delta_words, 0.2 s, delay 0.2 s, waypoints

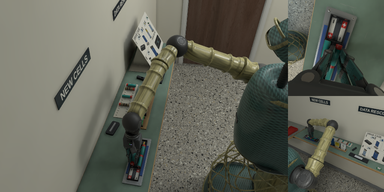R -75 1089 769, -1 99 -10, -98 1 19, 17. Base. Camera 1981, -1 67 75, 100 2 0

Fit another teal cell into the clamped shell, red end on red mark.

R left 1 down 12 near 2 tipaway 6 tipright 1 close 9 B500500500
